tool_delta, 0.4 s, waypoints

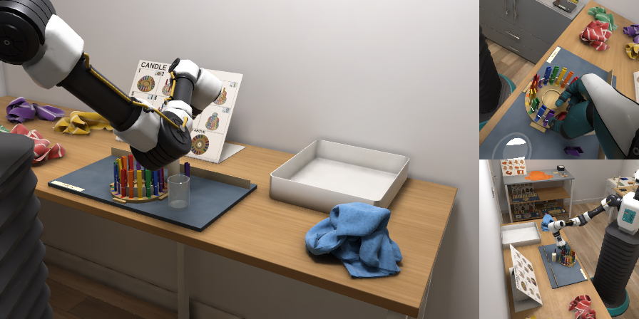R -191 472 1221, -7 95 -29, -91 6 41, 11, tips 16 28 124, 16 66 125, 7 43 73, -10 40 64, -22 39 59. Base. Camera 586, 1 36 93, 100 -3 0

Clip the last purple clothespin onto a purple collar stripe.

R475480478498461533493t500505499i501494499m500500500r500500501l500500500 B500500500
